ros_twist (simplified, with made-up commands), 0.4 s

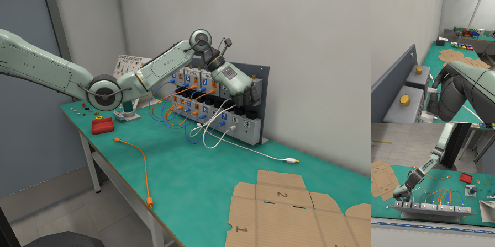R 882 -15 930, 41 24 -88, 30 -95 -12, 4, tips 19 39 128, 24 72 131, 8 54 76, -14 52 67. Base. Camera 516 -690 1194, 19 89 -41, 97 -23 -5

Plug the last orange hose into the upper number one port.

twist: {linear: {x: -0.007, y: -0.004, z: 0.011}, angular: {x: 0.00, y: 0.00, z: 0.00}}
gripper: {position: 0.012}
thumb: {thumb_x: 0.009, thumb_y: -0.004, thumb_z: 0.002}
index: {index_x: 0.000, index_y: 0.005, index_z: 0.000}
middle: {middle_x: 0.000, middle_y: -0.002, middle_z: 0.025}
ring: {ring_x: 0.000, ring_y: -0.004, ring_z: 0.022}
cmd_vel: {linear: {x: -0.001, y: 0.000}, angular: {z: -0.002}}
